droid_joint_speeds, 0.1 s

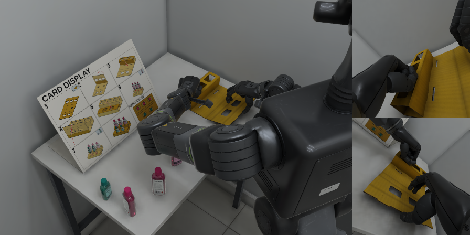R joints 16 23 -30 98 24 -48 4, 496 -106 45, 23 12 -97, 85 46 26, 57, tips 15 7 124, 23 79 125, 6 78 125, -10 40 66, -21 39 60. L joints 55 17 -84 53 3 -1 63, 628 9 37, 38 -32 -87, -69 53 -49, 0, tips 34 -68 98, 21 -42 63, 6 -41 64, -10 -37 58, -22 -37 55. Torso joints 380. Base. Camera -409 528 1074, 65 -27 -71, -39 -92 0

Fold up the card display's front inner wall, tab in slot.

[0.18, -0.06, 0.00, -0.01, 0.03, -0.18, 0.02, 0.55, 0.005, 0.041, 0.000, 0.000, -0.028, 0.003, 0.000, -0.017, -0.003, 0.000, 0.000, 0.000, 0.000, 0.000, 0.000, 0.00, 0.00, 0.00, -0.01, 0.00, 0.00, 0.00, 1.00, 0.000, 0.000, 0.000, 0.000, 0.000, 0.000, 0.000, 0.000, 0.000, 0.000, 0.000, 0.000, 0.000, 0.000, 0.000, 0.000, 0.000, 0.000, 0.00]
